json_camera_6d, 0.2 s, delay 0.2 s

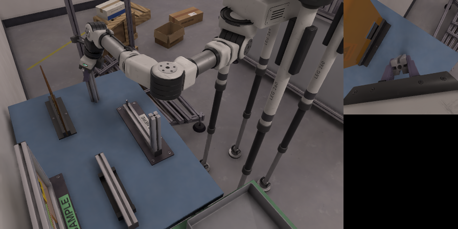R -341 -159 1094, -36 58 73, 24 -70 67, 30. Base. Camera 823, 1 -69 -72
{"arm": {"position": [-0.341, -0.159, 1.094], "rotation": [-0.903, -0.414, -0.113, 0.237, -0.700, 0.673], "gripper": 0.030}, "base": [0.000, 0.000, 0.000]}

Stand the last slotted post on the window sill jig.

{"arm": {"position": [-0.337, -0.185, 1.064], "rotation": [-0.910, -0.395, -0.128, 0.211, -0.705, 0.677], "gripper": 0.000}, "base": [0.000, 0.000, 0.000]}
